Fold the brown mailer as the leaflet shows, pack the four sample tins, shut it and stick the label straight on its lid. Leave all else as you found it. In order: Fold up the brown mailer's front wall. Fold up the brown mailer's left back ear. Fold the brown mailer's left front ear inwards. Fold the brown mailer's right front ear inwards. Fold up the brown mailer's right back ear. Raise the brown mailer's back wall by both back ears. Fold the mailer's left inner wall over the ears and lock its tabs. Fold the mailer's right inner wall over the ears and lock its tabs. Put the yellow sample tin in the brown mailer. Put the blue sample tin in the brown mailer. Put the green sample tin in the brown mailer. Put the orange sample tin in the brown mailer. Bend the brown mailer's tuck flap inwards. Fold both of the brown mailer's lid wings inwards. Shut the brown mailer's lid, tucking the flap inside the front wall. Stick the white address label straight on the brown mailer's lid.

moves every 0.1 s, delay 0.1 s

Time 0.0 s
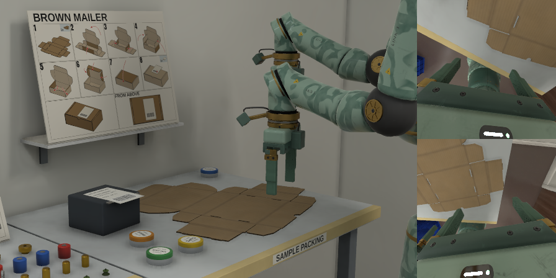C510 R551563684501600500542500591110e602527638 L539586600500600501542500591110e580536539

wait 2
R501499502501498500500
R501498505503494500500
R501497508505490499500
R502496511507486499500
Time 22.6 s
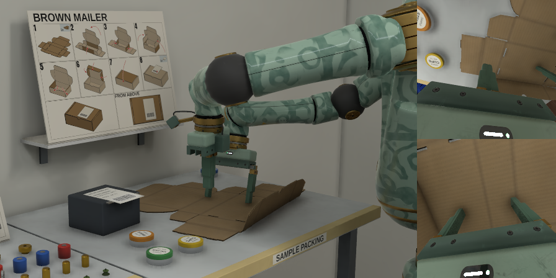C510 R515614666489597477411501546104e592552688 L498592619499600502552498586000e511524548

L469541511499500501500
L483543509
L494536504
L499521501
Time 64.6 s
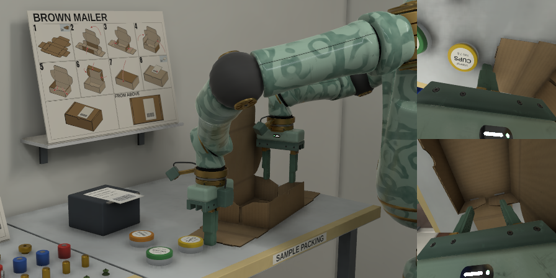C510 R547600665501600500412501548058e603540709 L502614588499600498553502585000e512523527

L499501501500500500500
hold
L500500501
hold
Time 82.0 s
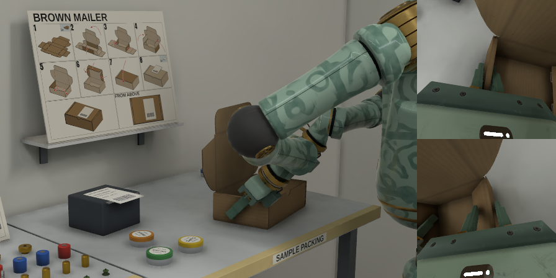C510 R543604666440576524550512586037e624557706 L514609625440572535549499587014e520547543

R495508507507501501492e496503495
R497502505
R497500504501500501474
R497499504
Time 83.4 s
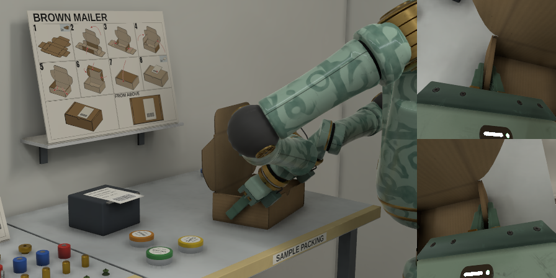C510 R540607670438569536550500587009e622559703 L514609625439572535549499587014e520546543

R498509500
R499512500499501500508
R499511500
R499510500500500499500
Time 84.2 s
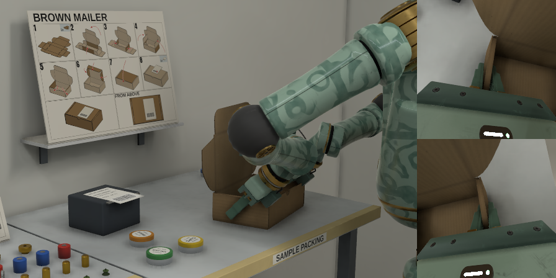C510 R540610670439570536550500586010e622560703 L514609625439572535549499587014e520546543

R499510501
hold
hold
R500505500501500502514 L499505498501499504510
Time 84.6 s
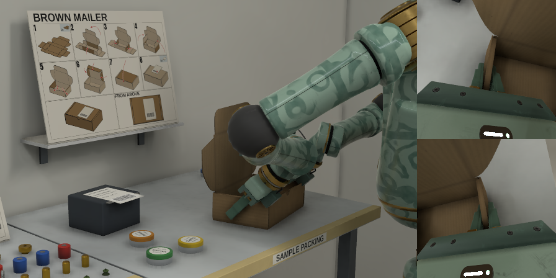C510 R540610670439571535550500586010e622560703 L514609625439572535549499587014e520546543

R501500500 L500501498
R502499500 L501500498
R503497499501501502511 L502498497501500503509
R512481494500501499500 L510483493500500500500
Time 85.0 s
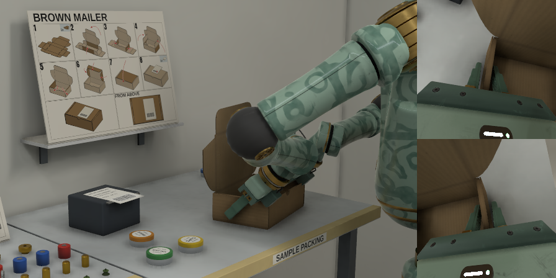C510 R540609670439571535550500586024e622560703 L514608624438571534549500587024e521547542

R520462493498500495516e507497505 L516465487499500497517e495491489
R523456503494500489500e505488513 L513457480495500490500e489479485
R519461517492500486505e504480520 L505461474490500485510e486470480
R508478535494501489500 L491477466490501485500e489468468
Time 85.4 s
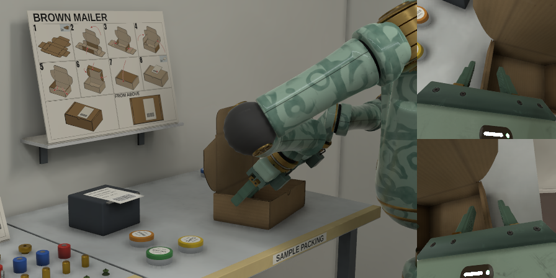C510 R547596669444576533551500586051e625558706 L519596619443576532549499587050e518543538

R499494550497501494504 L479492459492502487508
R496502557 L472501455493503489500
R496502558499501499504 L470503455494503490508
R495502558 L470505455494503491500
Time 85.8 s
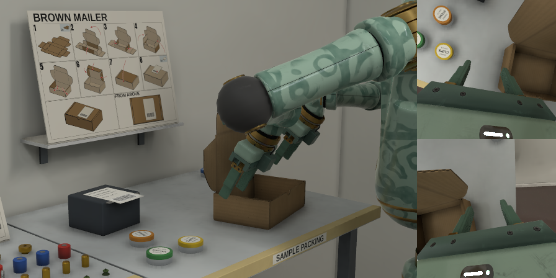C510 R548592688453584528552500586060e631548716 L512591603460589523552501586068e516531521

R494503558499501499504 L472504458494502492500
R489503556 L483502474497501495500
R482503554500502499504 L494501491
R473503550
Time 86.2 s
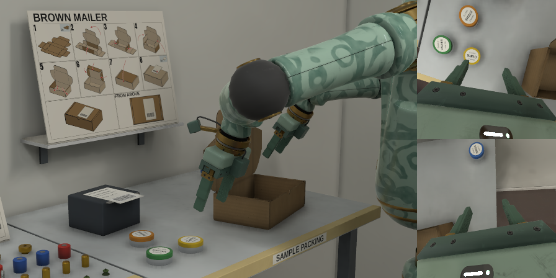C510 R545593712455585528553500585068e637540721 L501592587471594518554501584076e520524506

R465503545500501499504 L500500500499500500500
R461502542499501499500e464498494
R463501538
R477500523
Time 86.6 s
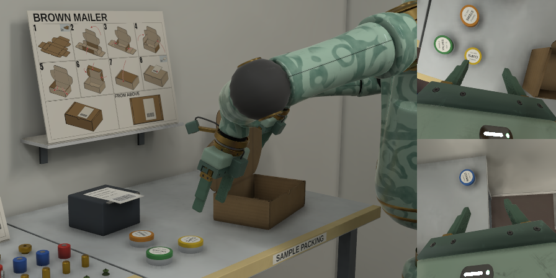C510 R531595732457586528555500584076e626539720 L501592587471594518554501584076e520524506

hold
hold
hold
hold
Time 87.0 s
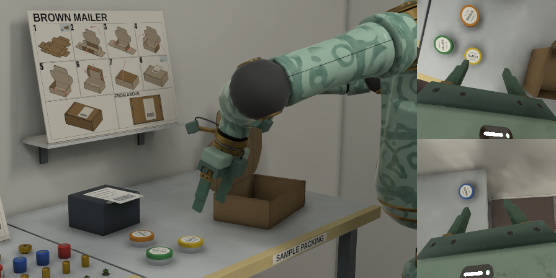C510 R525595738457586528555500584076e620539718 L501592587471594518554501584076e520524507

R500501500
L501500499
hold
hold
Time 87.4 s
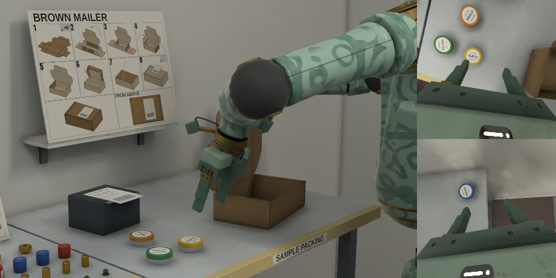C510 R525595738457586528555500584076e620539718 L501593587471594518554501584076e520524506

hold
B502502504
B506506514
B509510523
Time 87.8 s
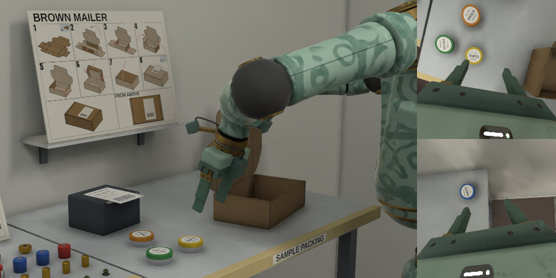C510 R523595737457586528554500584076e619539718 L501592585471594517554501584076e520524506

B509511523
B506507514
hold
hold
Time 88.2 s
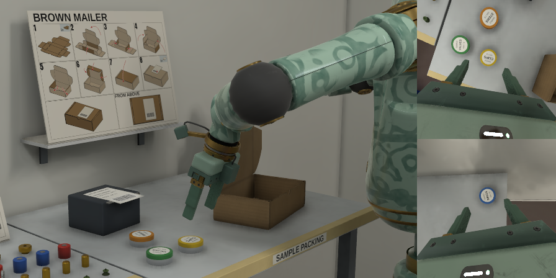C510 R510595729456586526549500587076e607539715 L496593576470594516549501587076e521524498

hold
hold
hold
hold
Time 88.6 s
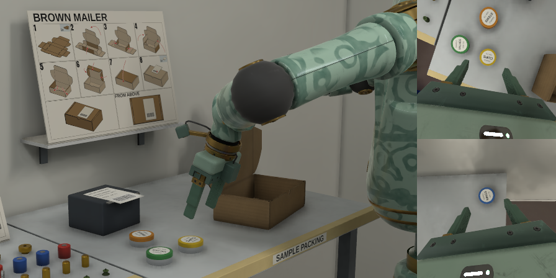C510 R511595730455586526549500587076e607539715 L497593577470594516549501587076e521524498

hold
hold
hold
R494514504 L496515504500500499500
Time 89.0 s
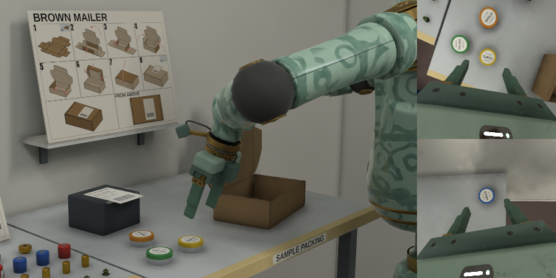C510 R511595730455586525550500587076e607539715 L497593577470594516549501587076e521524498

R487528509499500499497 L493531508499500497497
R484534510 L490538508
R485530509 L490535506500500499500
R488524507 L494527504
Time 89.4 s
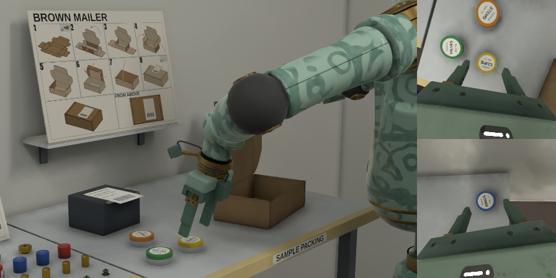C510 R506606733457587524549500587073e601542711 L493605580473595515549500587073e519529503

R492517505 L496519503
R496509502 L497510501
hold
R500500500
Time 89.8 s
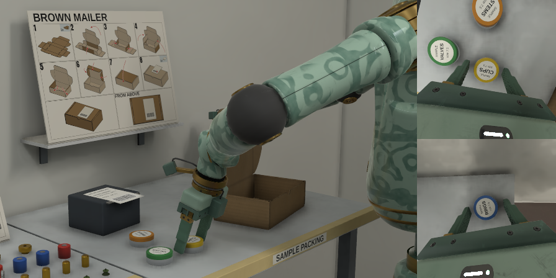C510 R503613735456587525549500587073e594544705 L491612581473595515549500587073e519533506

R500499500500500500471 L501499500500500500471
R500499500
L500500500
hold
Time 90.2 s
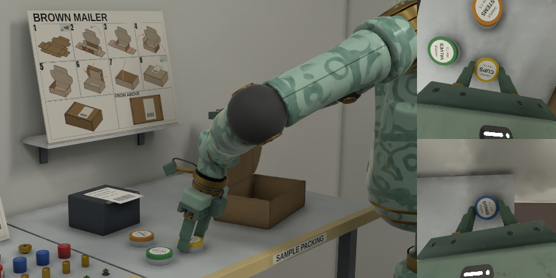C510 R503612735456587525549500587051e594544705 L492612581473595515549500587051e519533506

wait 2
R500498500500500500490 L500497500500500500490
R500485500 L500485500
R500474500 L500474500
R501479500 L501480500
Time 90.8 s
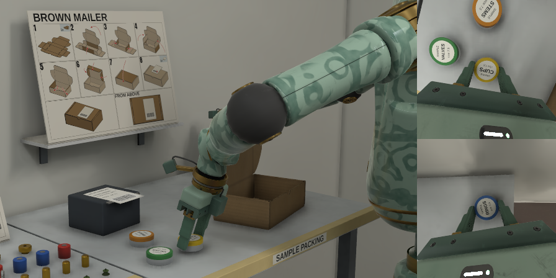C510 R503610735456586525549500587050e595543706 L491610581473595515549500587050e519532506

L501492500
R500499500
hold
hold
